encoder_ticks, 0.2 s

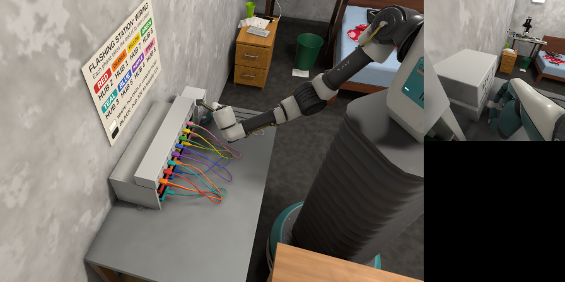R joints 19 16 52 -34 -77 143, 435 -533 812, 35 -36 -87, -64 -76 6, 4, tips 17 33 106, 18 59 108, 7 45 62, -10 43 56, -22 42 50. Torso joints 438. Base. Camera 779 343 1768, -25 -60 -76, -92 39 0
2269,2233,2641,1657,1167,3674,4,17,33,106,18,59,108,7,45,62,-10,43,56,-22,42,50,438,0,0,2048

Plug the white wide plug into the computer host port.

2275,2235,2631,1657,1173,3674,0,21,52,96,23,40,96,7,45,63,-10,43,55,-21,42,51,438,0,0,2048
